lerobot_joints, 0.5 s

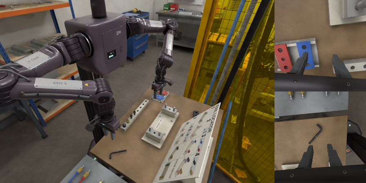R joints 109 77 -130 135 -71 -12 53, 301 -284 158, 0 1 -100, -100 -1 0, 32. L joints 81 58 -118 122 -61 -23 139, 317 220 70, 0 0 -100, -19 -98 0, 56. Torso joints 868. Base. Camera 658 -590 772, -43 67 -61, 84 54 0
{"right_j1.pos": 109.3, "right_j2.pos": 77.3, "right_j3.pos": -130.3, "right_j4.pos": 135.1, "right_j5.pos": -71.0, "right_j6.pos": -11.7, "right_j7.pos": 53.4, "right_grip.pos": 29, "left_j1.pos": 81.1, "left_j2.pos": 57.5, "left_j3.pos": -117.7, "left_j4.pos": 122.5, "left_j5.pos": -61.5, "left_j6.pos": -22.6, "left_j7.pos": 139.5, "left_grip.pos": 51, "t1.pos": 868.3, "forward.pos": 0.0, "left.pos": 0.0, "turn_left.pos": 0.0}

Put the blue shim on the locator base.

{"right_j1.pos": 109.3, "right_j2.pos": 77.1, "right_j3.pos": -130.2, "right_j4.pos": 134.9, "right_j5.pos": -71.0, "right_j6.pos": -11.6, "right_j7.pos": 53.4, "right_grip.pos": 29, "left_j1.pos": 77.5, "left_j2.pos": 67.1, "left_j3.pos": -119.1, "left_j4.pos": 121.2, "left_j5.pos": -55.7, "left_j6.pos": -24.4, "left_j7.pos": 138.9, "left_grip.pos": 51, "t1.pos": 868.4, "forward.pos": -0.1, "left.pos": -0.2, "turn_left.pos": 0.0}
